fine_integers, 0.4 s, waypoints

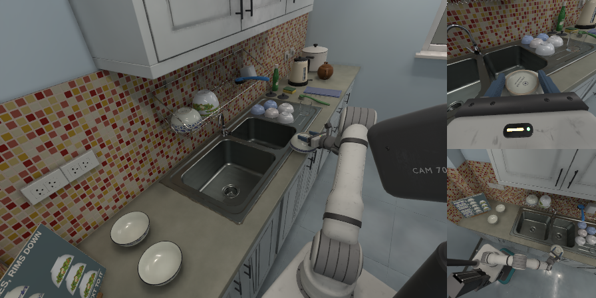R 501 -598 915, 94 -25 -23, -26 -97 -2, 71. Base. Camera -4 398 1630, 63 -50 -59, -67 -74 -8
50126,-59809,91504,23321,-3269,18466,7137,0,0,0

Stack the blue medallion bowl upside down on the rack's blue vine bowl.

55016,-51302,102073,24037,-1927,18962,5973,21,-1,-1
